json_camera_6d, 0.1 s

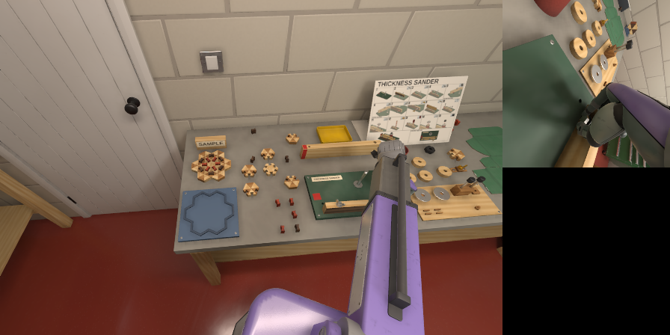R 547 120 900, -14 87 47, 98 8 16, 0, tips 16 35 121, 16 61 122, 7 31 74, -8 28 67, -17 30 58. Base. Camera 831, 0 -60 -80
{"arm": {"position": [0.547, 0.120, 0.900], "rotation": [-0.102, -0.481, 0.871, 0.985, 0.077, 0.157], "gripper": 0.000, "thumb": [0.016, 0.035, 0.121], "index": [0.016, 0.061, 0.122], "middle": [0.007, 0.031, 0.074], "ring": [-0.008, 0.028, 0.067], "little": [-0.017, 0.030, 0.058]}, "base": [0.000, 0.000, 0.000]}

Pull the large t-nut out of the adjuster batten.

{"arm": {"position": [0.547, 0.121, 0.901], "rotation": [-0.244, -0.501, 0.831, 0.866, 0.273, 0.419], "gripper": 0.000, "thumb": [0.021, 0.066, 0.105], "index": [0.023, 0.027, 0.107], "middle": [0.007, 0.031, 0.071], "ring": [-0.008, 0.028, 0.064], "little": [-0.017, 0.031, 0.058]}, "base": [0.000, 0.000, 0.000]}
